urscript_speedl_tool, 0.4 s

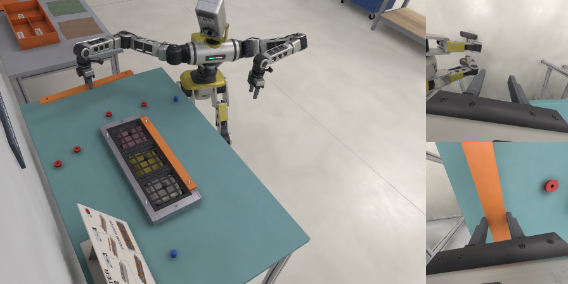R -569 1157 1449, 0 100 -1, 62 0 -79, 40. L 332 1125 1444, 0 100 0, 29 0 -96, 50. Base. Camera 1267, 7 73 68, 100 -9 0

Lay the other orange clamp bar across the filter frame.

speedl(in_tool([-0.002, 0.003, 0.001, 0.00, 0.00, 0.00]), a=5) # right
rq_move(208) # right
speedl(in_tool([0.000, 0.000, 0.000, 0.00, 0.00, 0.00]), a=5) # left
rq_move(139) # left
set_base([0.000, 0.000, 0.489])
